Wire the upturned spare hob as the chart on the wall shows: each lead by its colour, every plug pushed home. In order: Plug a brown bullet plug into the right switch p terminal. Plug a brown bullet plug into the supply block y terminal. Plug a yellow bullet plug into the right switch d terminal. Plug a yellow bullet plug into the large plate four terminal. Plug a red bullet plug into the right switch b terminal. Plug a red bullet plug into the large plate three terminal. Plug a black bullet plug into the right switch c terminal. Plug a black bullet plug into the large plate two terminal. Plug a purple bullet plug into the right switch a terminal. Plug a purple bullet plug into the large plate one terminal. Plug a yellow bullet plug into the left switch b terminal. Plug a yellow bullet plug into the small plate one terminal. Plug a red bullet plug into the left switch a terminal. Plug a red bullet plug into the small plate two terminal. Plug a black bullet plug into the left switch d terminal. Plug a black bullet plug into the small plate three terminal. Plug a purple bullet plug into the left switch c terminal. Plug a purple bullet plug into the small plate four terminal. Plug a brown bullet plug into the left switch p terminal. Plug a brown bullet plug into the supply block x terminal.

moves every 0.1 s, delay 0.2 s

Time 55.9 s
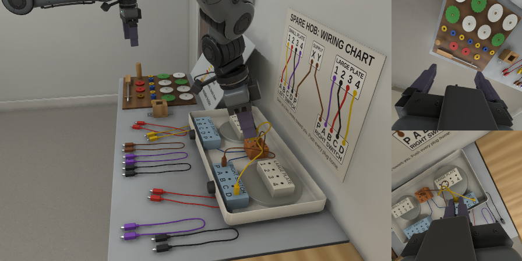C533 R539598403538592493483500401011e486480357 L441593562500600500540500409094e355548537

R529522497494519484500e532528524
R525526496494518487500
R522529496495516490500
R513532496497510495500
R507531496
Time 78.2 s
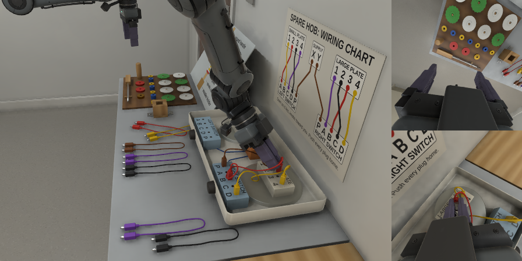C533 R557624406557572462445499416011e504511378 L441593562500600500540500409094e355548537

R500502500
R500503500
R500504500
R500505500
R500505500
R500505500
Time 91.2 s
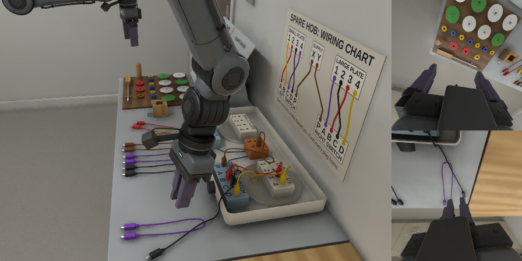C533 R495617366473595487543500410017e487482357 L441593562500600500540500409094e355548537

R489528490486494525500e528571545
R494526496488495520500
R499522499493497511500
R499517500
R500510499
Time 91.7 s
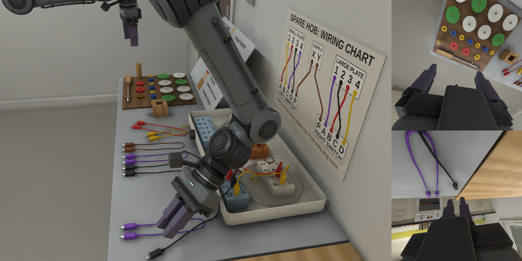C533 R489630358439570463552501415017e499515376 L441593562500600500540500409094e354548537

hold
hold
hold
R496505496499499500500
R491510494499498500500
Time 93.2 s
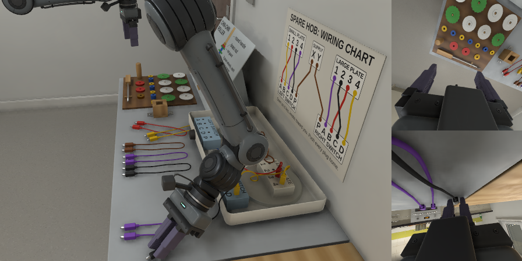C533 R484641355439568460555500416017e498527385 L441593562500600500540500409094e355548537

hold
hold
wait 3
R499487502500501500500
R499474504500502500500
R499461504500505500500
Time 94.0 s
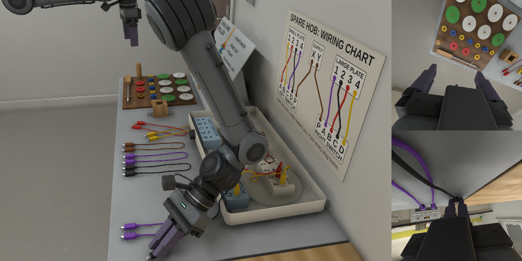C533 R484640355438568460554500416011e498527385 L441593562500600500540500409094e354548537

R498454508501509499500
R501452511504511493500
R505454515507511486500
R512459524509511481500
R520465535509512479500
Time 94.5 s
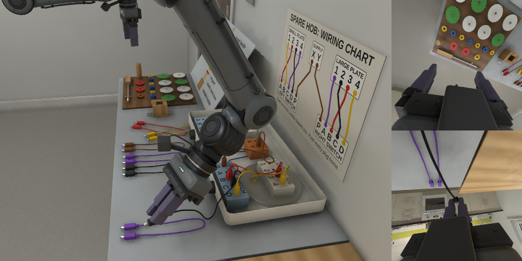C533 R484618359440574470543499410011e496506368 L441593562500600500540500409094e355548537

R528474544509510478500
R534482549509507477500
R537486551508506476500
R539487551507505475500
R539486551507506475500
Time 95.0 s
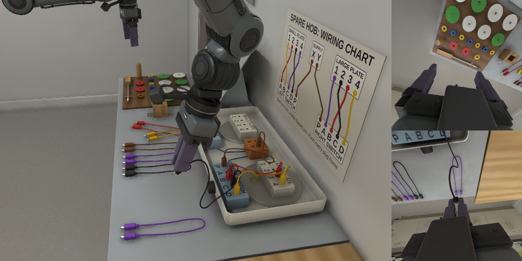C533 R498602381473596492527499404011e486477357 L441593562500600500541500409094e355548537

R538486549506508476500
R536489542504512478500
R534492534503516480500
R536496527501518481500
R538500522500519482500
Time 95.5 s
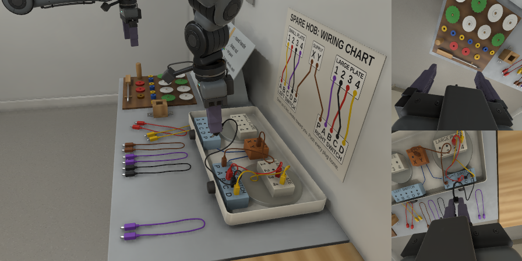C533 R518595406516599501510499400011e484473356 L441593562500600500540500409094e354548537

R541505516498519482500
R542508509497519483500
R542511505496519483500
R541513502494519483500e521539521
R538518501493519485500e523542528
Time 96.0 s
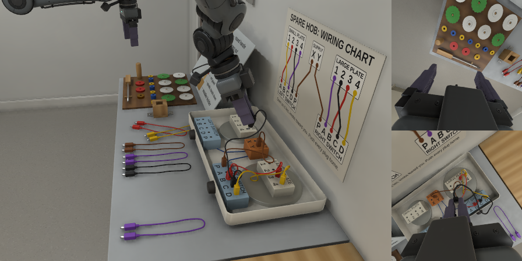C533 R540597415546588487473500404011e491487360 L441593562500600500540500409094e354548537

R537522500493519487500e519546531
R526532499495513492500e510540526
R513541498498506497500e506527520
R504541496
R499534495500499500500
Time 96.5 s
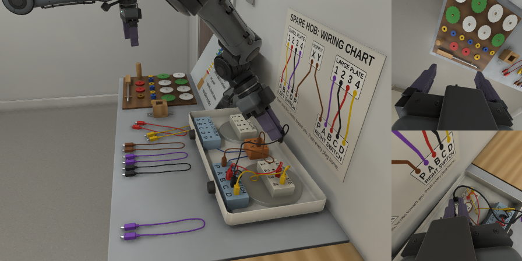C533 R558610416556574463445500416011e501510374 L441593562500600500540500409094e354548537

R493524494
R489514494
R492506495
hold
hold
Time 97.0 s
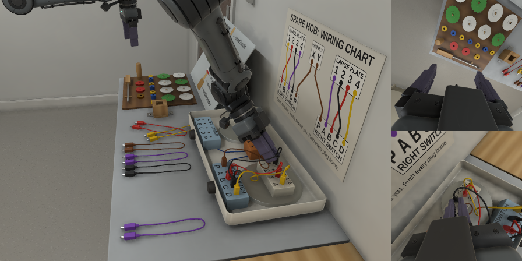C533 R556624413557573463445500416011e502516379 L441593562500600500540500409094e355548537

hold
R499500499
R499502499
R499504499
R499505499
R500504499
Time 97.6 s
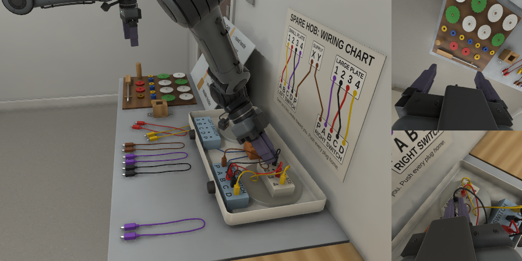C533 R556624412557573463445500416011e502516379 L441593562500600500540500409094e355548537

R500504500
R500506499
R500507499
R500507499
R500508499
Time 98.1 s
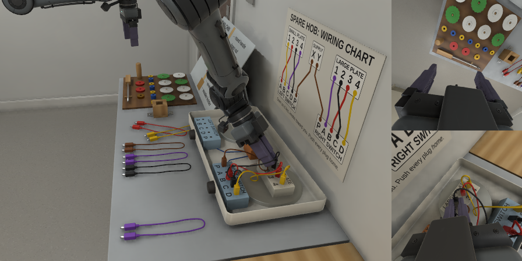C533 R556626412557573463445500416011e502517380 L441593562500600500540500409094e354548537

R500509499
R500508499
hold
hold
R500504499
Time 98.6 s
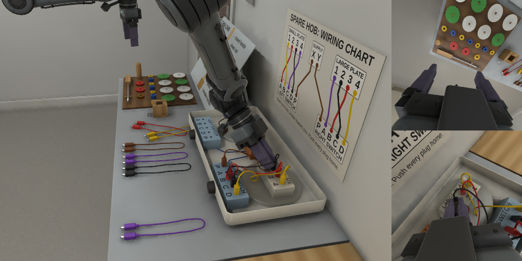C533 R556628412557573462445500416011e502518381 L441593562500600500540500409094e354548537

R500502499500500501510
R500501499500500501506
hold
hold
hold
hold
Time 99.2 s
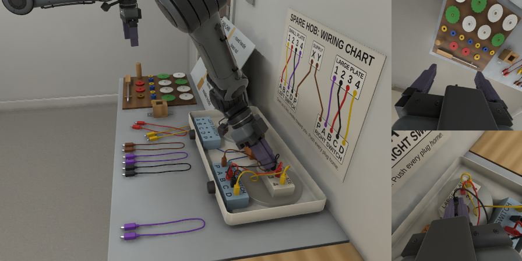C533 R556628412557573462445500416016e502518380 L441593562500600500540500409094e355548537

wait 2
R493492503
R487480507501500500500e499489491
R484469511502498503500
R483460513504496507500
R479455510508492514500
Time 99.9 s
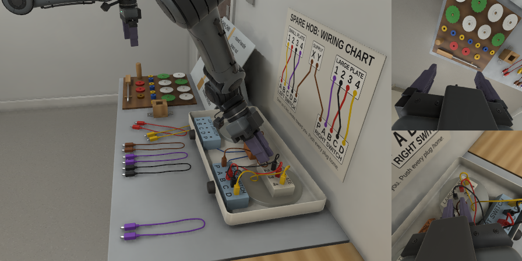C533 R552622414556574464446500416017e501516378 L441593562500600500540500409094e355548537

R476453505511489520500
R464465491511487524500
R448484477511486527500
R439498468510486529500
R438504465509486529500
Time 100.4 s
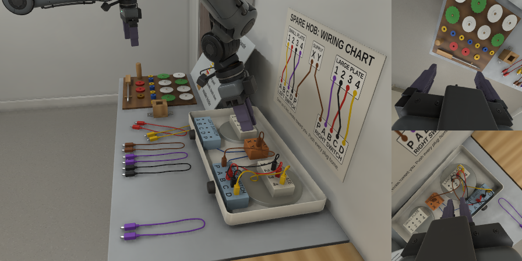C533 R536601415533594487463500407017e495497364 L441593562500600500540500409094e355548537

R438506465508485529500
R437506463506485530500
R438509462504486530500
R440514462502486530500
R447524466501486530500
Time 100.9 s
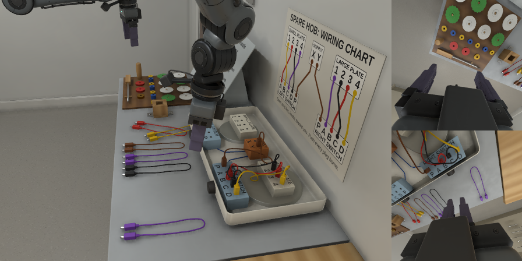C533 R502603396480598502490500401017e487477357 L441593562500600500541500409094e355548537

R457535470499486529500e515560517
R467541476498487526500
R477540483497489522500
R482536488497492515500e514552533
R488531491498496507500e509534525
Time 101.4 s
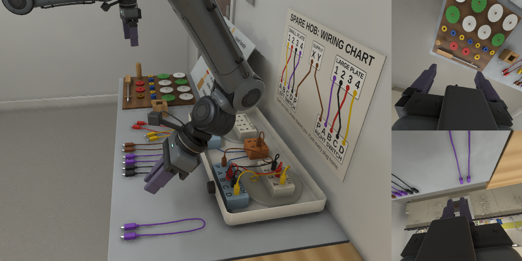C533 R478620379435575491515501401017e493500364 L441593562500600500540500409094e354548537

R493524491
R493518493
R496511497
hold
hold
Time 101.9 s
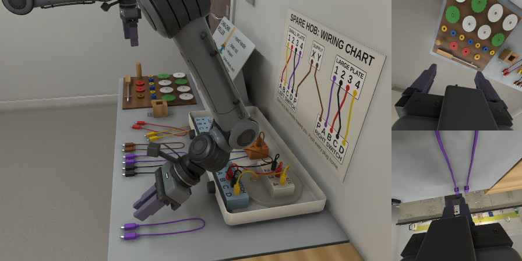C533 R473633375428568486520500402017e496519376 L441593562500600500540500409094e354548537

hold
R496505498500501500500
R491510496500502500500
R490512496
R492512497
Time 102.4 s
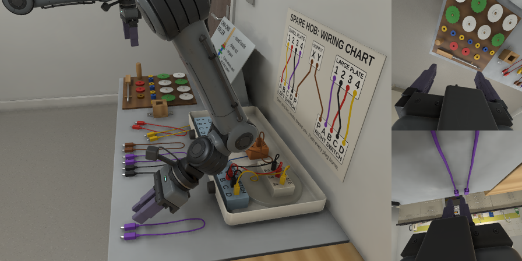C533 R471636374428568486519500402017e495520376 L441593562500600500540500409094e355548537

R494511499
R496507500
R498503500
hold
R500500499
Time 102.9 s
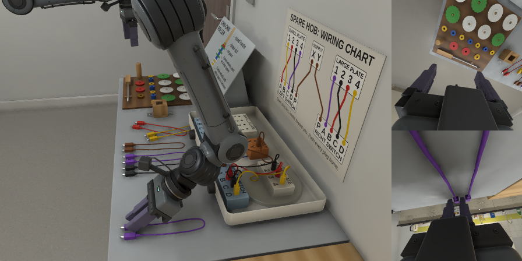C533 R468641373428568487518500402017e494524378 L441593562500600500540500409094e355548537

R500500499500500500483
hold
hold
hold
hold
hold
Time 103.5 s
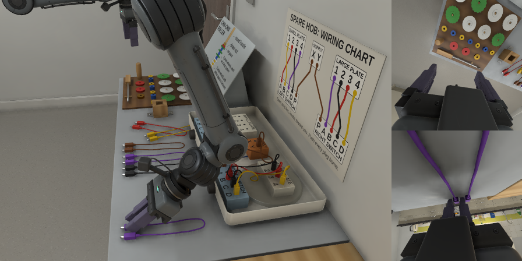C533 R468641373428568487518500402012e494524378 L441593562500600500540500409094e355548537

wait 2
R502490500501500495500
R503480501502500490500
R506475499503500483500
R509475503505500478500
R514475508506500475500
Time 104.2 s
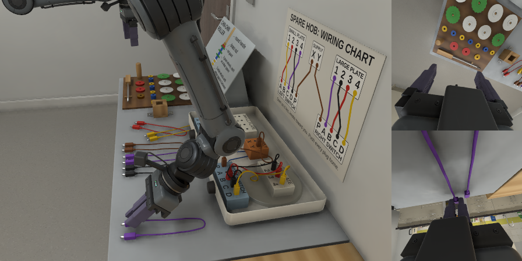C533 R468637373433573487518500402011e492516371 L441593562500600500540500409094e355548537

R520479513506500475500
R524486517505500475500
R527492520505500475500
R529495521506500474500
R531497521506500474500
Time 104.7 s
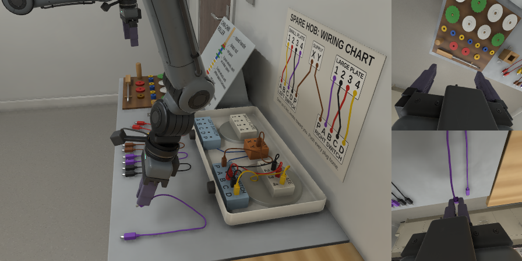C533 R477625378472596495519500402011e487488358 L441593562500600500541500409094e355548537

R531498521505500474500
R530498521505500474500
R529497521505499475500
R530496521505499474500
R531496520505499474500
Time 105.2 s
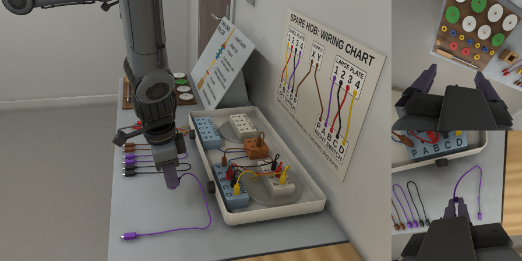C533 R493623390520598505519501402011e485484357 L441593562500600500540500409094e355548537

R530497519505500475500
R531498520504500478500
R531500520503500482500
R530503518502500489500e502524509
R528506515
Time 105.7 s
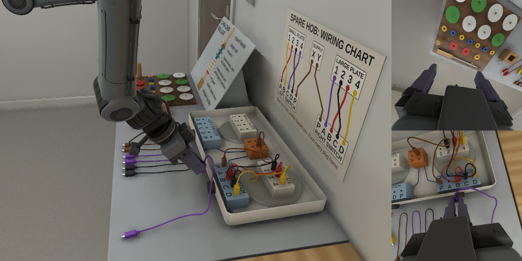C533 R510621401560579513520501402011e482499358 L441593562500600500540500409094e354548537

R524507510
R516507505
R508505502
hold
R500500500
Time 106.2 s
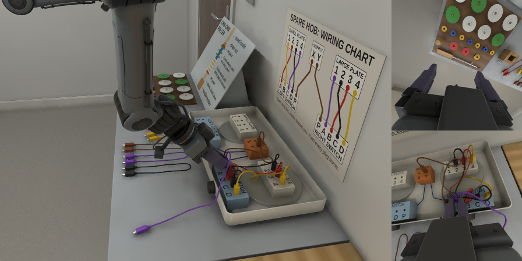C533 R524623408567573514520501402011e484507362 L441593562500600500540500409094e354548537

hold
hold
hold
R498503499499500500500
R497505499
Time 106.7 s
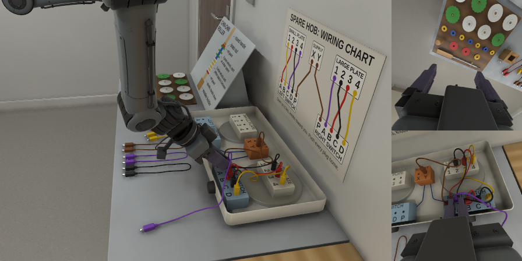C533 R524624408567573514520501402011e484507362 L441593562500600500540500409094e355548537

R500504501499500501500
R505501501
R508500501
R508500501
R510500502
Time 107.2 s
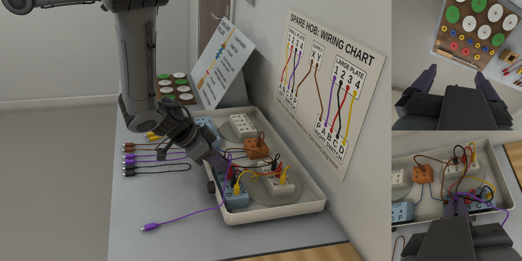C533 R525625408566573513520499402011e484508362 L441593562500600500540500409094e355548537

R512499501
hold
hold
R495500499
R490499499
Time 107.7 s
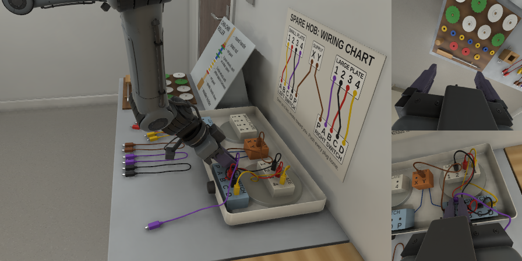C533 R530625409567573513520500402011e485507362 L441593562500600500540500409094e355548537

R487497498
R488496498
R493497499
hold
R501500500
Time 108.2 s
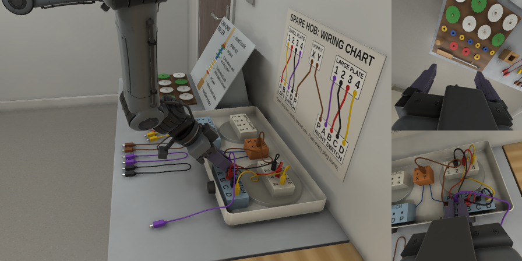C533 R524624408566574513520499402011e484507362 L441593562500600500540500409094e355548537

hold
hold
hold
hold
R490495497
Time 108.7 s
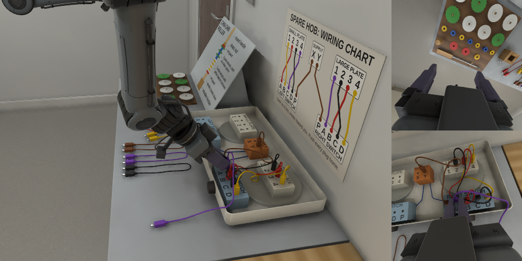C533 R524624408566574513520499402011e484507362 L441593562500600500540500409094e355548537

R479491494
R472493491499500505500
R471497490498500512500
R474500489497500519500
R476503489496499523500
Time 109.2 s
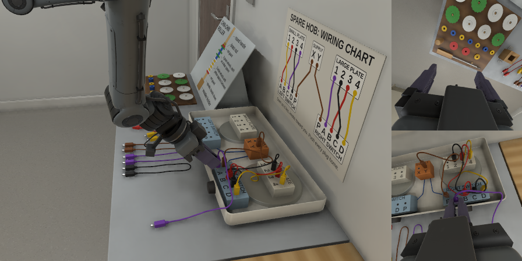C533 R518622406565574513520500402011e483503360 L441593562500600500540500409094e355548537

R476504490495499525500
R475506491494500526500
R475507492494500526500
R476507492495500526500
R476508492495500526500
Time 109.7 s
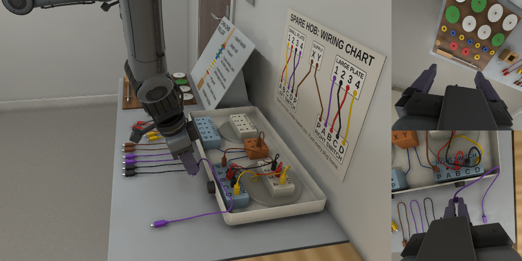C533 R502623400528596506521500402011e486489358 L441593562500600500540500409094e355548537

R476509493494500526500
R477510495494500526500
R478510495494501526500
R478510496494501526500
R479511496494500526500e516539525
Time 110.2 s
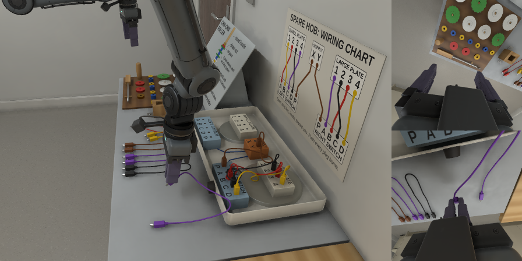C533 R489628396481598496521500402011e489496361 L441593562500600500540500409094e354548537

R482512497494500526500
R485513498495500524500
R488515499496500520500
R492517499497500514500
R497515500498500507500e509521527
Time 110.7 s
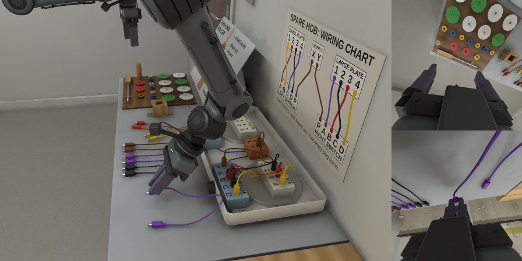C533 R478634394438578488520500402011e496517375 L441593562500600500540500409094e354548537

R499511500499499502510e507509516
R501506500500499500506
R500502500500500500500
hold
hold
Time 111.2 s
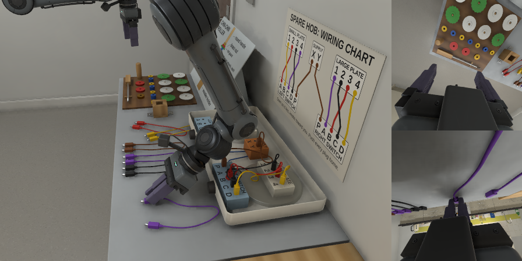C533 R476641394428568485521500402011e500527387 L441593562500600500540500409094e354548537

hold
hold
hold
hold
R502489500e504490493
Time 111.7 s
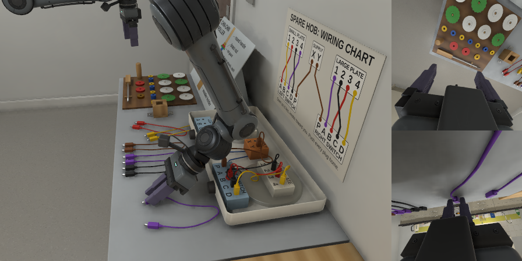C533 R476641394428568485520500402017e500527387 L441593562500600500540500409094e355548537

R504477501500500499500e506477485
R508469500502498492500e501463470
R509465501504494486509
R511465500505485485500
R514469502506477485500
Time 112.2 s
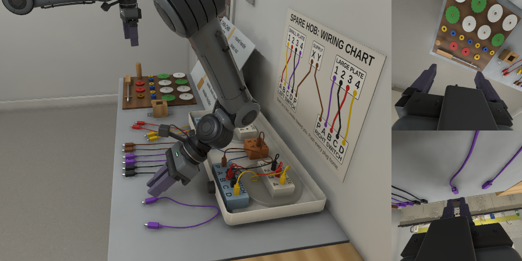C533 R478632394433572485522500402017e501518379 L441593562500600500540500409094e355548537

R518474504507473486500
R522477505508472487500
R527481508509472488500
R531486510511472489500
R532491512512472490500
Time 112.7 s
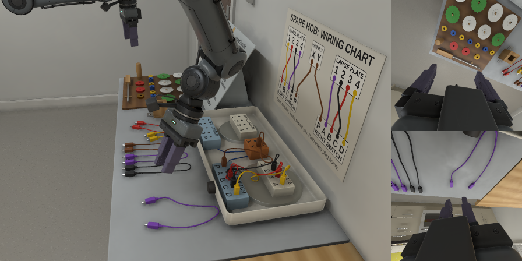C533 R487616395465590474560500420026e497499366 L441593562500600500540500409094e355548537

R532494512513472491500
R533496514514472493500
R533497514514472494500
R533499515513471496500
R533500513510471498500
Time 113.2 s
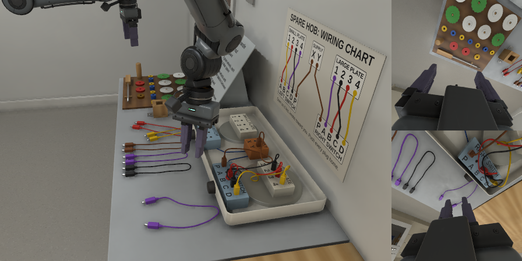C533 R505611402494599486593501463026e492489361 L441593562500600500540500409094e355548537

R532503512506472500500
R529506509502474500500
R522508506501484500500
R515508503
R508505502500499500500
